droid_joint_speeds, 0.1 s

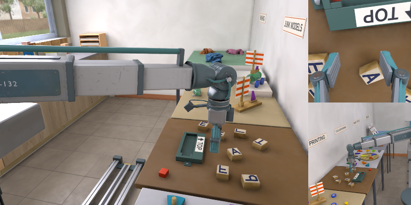R joints -31 84 144 117 0 -85 36, 665 370 743, 0 0 -100, 8 100 0, 60. Torso joints 550. Camera 664 -314 1152, -26 89 -36, 96 27 -4

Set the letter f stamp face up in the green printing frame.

[0.09, 0.00, -0.006, -0.006, 0.00, 0.00, -0.08, 0.38, -0.001]
